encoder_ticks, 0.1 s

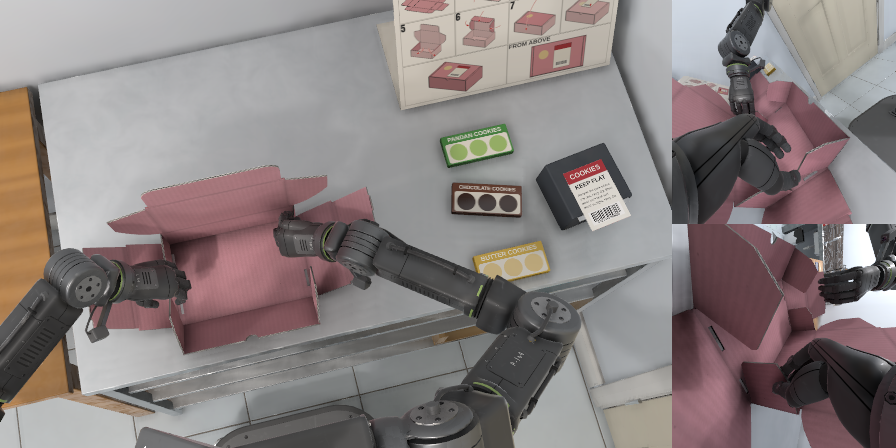R joints 29 47 -59 107 47 -33 -51, 483 -108 61, 60 0 -80, 0 100 0, 0, tips 14 36 103, 18 46 106, 2 44 105, -8 30 96, -24 41 91. L joints 36 48 -54 110 81 -68 -41, 401 124 108, -6 4 -100, -4 100 4, 25, tips 13 -21 104, 18 -59 105, 4 -58 105, -10 -59 102, -23 -61 92. Torso joints 797. Base. Camera 83 -88 1402, 28 -7 -96, -23 -97 0
2373,2579,1371,3265,2588,1674,1471,0,14,36,103,18,46,106,2,44,105,-8,30,96,-24,41,91,2456,2591,1436,3300,2967,1273,1581,25,13,-21,104,18,-59,105,4,-58,105,-10,-59,102,-23,-61,92,797,0,0,2048

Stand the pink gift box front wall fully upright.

2379,2572,1361,3244,2605,1676,1457,1,17,65,86,16,25,96,4,35,101,-10,39,102,-23,41,91,2456,2589,1435,3294,2966,1273,1577,26,13,-20,104,17,-59,105,4,-58,104,-10,-59,102,-23,-61,92,797,0,0,2048
